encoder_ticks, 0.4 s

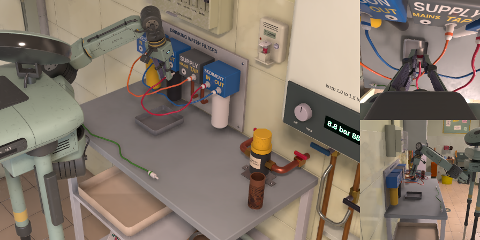R joints -68 110 61 93 -101 -104 -41, 726 147 217, 28 6 -96, 16 -99 -1, 15. Torso joints 587. Base. Camera -373 -1306 1190, 53 66 -54, 78 -62 0
1278,3300,2745,3109,893,868,1581,15,587,0,0,2048

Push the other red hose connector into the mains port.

1302,3289,2758,3083,914,881,1661,0,587,0,0,2048
